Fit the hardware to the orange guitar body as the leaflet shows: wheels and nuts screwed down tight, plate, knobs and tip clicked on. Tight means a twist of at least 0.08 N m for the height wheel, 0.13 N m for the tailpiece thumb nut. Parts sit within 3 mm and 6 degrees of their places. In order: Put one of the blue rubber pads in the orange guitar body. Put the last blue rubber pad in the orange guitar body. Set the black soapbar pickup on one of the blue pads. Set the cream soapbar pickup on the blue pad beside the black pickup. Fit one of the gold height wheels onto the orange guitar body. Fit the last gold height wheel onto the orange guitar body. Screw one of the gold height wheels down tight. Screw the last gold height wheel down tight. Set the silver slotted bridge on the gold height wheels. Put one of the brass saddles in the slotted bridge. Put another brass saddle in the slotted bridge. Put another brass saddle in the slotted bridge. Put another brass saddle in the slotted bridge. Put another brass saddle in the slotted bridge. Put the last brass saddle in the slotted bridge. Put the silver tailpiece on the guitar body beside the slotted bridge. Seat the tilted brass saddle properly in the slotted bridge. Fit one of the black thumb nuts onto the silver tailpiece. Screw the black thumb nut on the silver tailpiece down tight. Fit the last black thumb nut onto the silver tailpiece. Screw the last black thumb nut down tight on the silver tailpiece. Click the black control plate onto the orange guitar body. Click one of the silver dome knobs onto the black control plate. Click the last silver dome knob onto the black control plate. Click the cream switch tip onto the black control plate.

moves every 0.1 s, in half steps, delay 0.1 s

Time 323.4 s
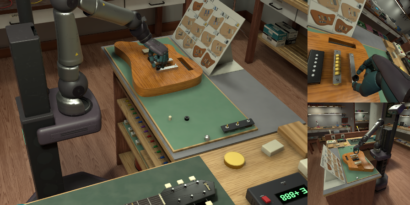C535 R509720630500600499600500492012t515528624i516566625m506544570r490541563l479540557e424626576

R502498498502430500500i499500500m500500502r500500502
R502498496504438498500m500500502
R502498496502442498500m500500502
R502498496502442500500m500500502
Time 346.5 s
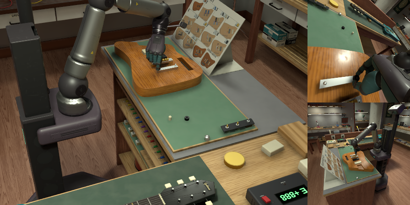C535 R509721630500600499483499401006t516532624i516561626m507545564r490542557l478542552e453635603

R498492498502376500500t500496500i500503500l500500499
R498496498500368500500t500496500i500503500
R500498498500366500500t500498500
R500498496500366500500i499502499m500498503r500499502l501498502
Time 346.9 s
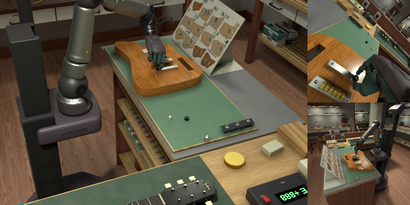C535 R509720630500600499550499414011t516528624i516565626m507545563r490542556l478542551e443629594

R500498496500366500500m500499507r500498506l500499503
R498498496500370498500m500499507r500500505l501498506
R498498498502382498500t499499500m500500503r500499503l500500504
R498498496502394500500m500500502r500500502l500500502
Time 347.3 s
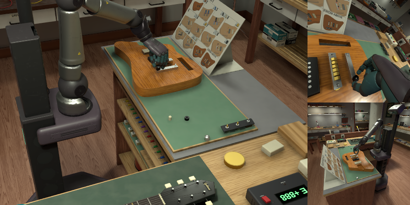C535 R509720630500600499596500473012t516528624i515566625m507543570r490541561l478540556e429626580

R498498496502408500500m500500502r500500502l500500502
R500498496502422500500r500500502
R502498498502434498500m500500502r500500502
R502498498502440498500m500500502r500500502l501500501
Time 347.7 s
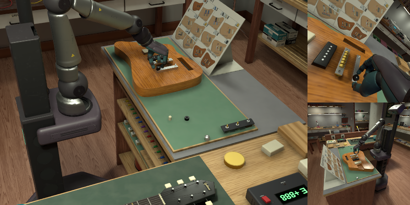C535 R508720630500600499597500526012t515527624i515566625m507543571r490541564l478540558e421626574

R502498498502440500500
R500498498502440500500m499501502
R502498498502440500500l500499501
R500498498502440500500r500499501
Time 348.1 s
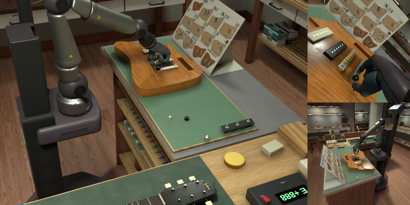C535 R509720630500600500582500557012t515527624i515566625m506543574r490541565l479540559e420626573

R500498500502440500500
R500498500502430500500
R500498500502416500500
R502498500502400500500
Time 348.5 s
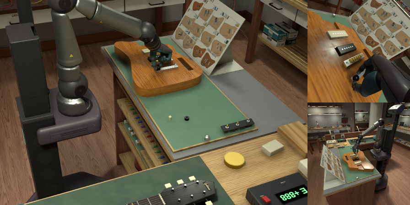C535 R509720630500600500556500583013t515527624i515567625m506543574r490540566l479539560e424626576

R502498500502384500500
R502498500502374500500
R500500498502368500500e608526564
R498500498500366502500
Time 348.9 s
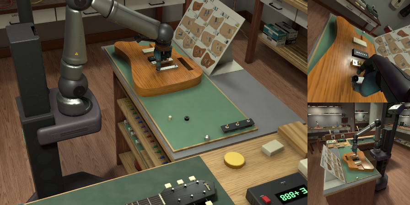C535 R509720630500600500492500600013t515527624i515567625m506543574r490540566l479539560e437627585

R498504496500366502500
R498504496500364502500
R498506496500364502500
R500506496498376502500e562536545
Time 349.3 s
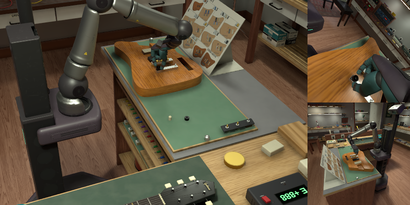C535 R509720630500600501424499565013t515527624i515567625m506543574r490540566l479539560e453632594

R500504498498414502500
hold
hold
hold
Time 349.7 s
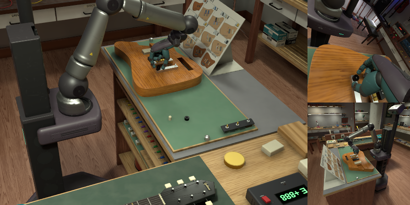C535 R509721630499600501403499523013t515527624i515567625m506543574r490540566l479539560e461637600

hold
Rt500501500
Rt500505500i500496500
hold
Rt500504500i500496500
Rt500504500i501495500
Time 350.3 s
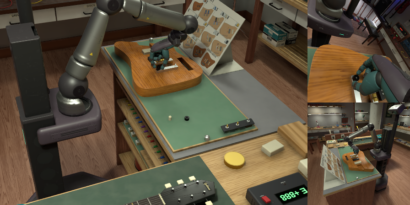C535 R509721630499600500403499523008t515531624i515564625m506543574r490540566l479539560e461637600

Rt500499500
Rt500501500i500499500
Rt501506498i501495498m500500499r500501498l500501499
Rt501510497i501492497m500500497r500500497l501500497
R498498496500526498500r500500497l501500497
R498498496500568498500m500500497r500500497l501500497
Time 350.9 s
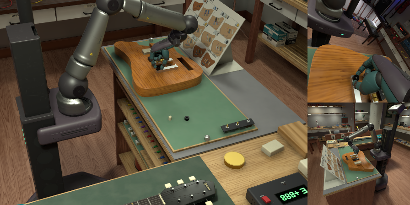C535 R509721630499600500403499523005t515532624i516561625m506544573r490540565l479539559e461637600

R498498496500606498500m500500497r500500497l501500497
R498498496500626500500m500500497r500500497
R500498498502634500500t504509498m500500497r500500497l500500498
R500498498502636500500
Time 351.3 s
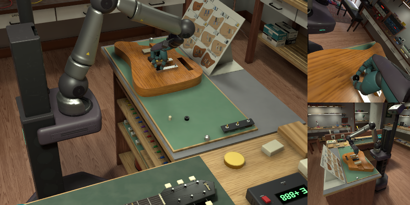C535 R509721630500600500425500566005t513532624i516560625m506544569r491540561l480539555e455633595

R500498498502636498500m500500497r499501497l500501498
R498498496502636498500
R498498498502628498500m500500497l500501498
R498498496502616500500
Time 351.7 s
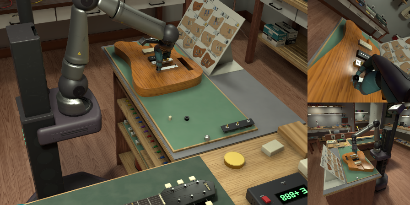C535 R509721630500600500494500600005t514532624i516560625m506544566r490541558l479540553e439627586

R498498498500606500500m500501498r500501499l500501499
R498498498500590498500
R498498498500576498500
R498498498500564496500m500500499r500502499
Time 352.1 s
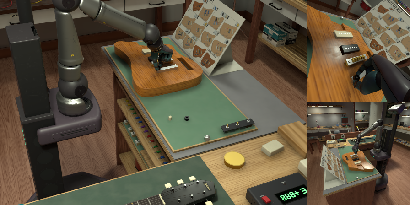C535 R509721630499600500555501584005t515533624i516561625m506545563r490541557l478541551e426626577

R498498498500560498500
R498498500500558498500
R500500500500558498500
R500500500500558498500
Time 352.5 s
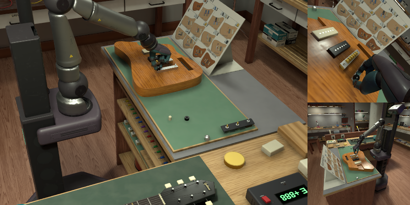C535 R509721630500600500581500559004t515534624i516562625m506545563r490543556l478541551e421626574

R500498498500558498500
R500498498500558498500
R500498498500566498500
R500498498500578498500
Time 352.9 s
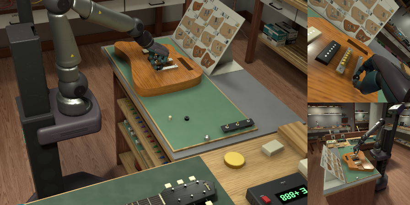C535 R509721630500600500596500529004t516534624i516562625m506545563r490543556l478541551e421626574

R500498498500590498500
R502498498500604498500
R500498500500618498500t501504499i501494499m500500501
R500498500500628498500t500503499i500495499m500500502r500499502l500500501
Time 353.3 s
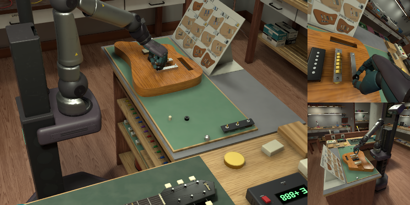C535 R509721630500600499598499480004t516534624i516561625m506545563r490543556l478541551e426626578

R500498500500632498500t500505499i500495499m500500503l500500502
R500500500500634500500t501507498i500494498
R500500500500634500500t502508498i501493498m500500501l501500500
R498500498500634500500t503509498m500500499r500501499
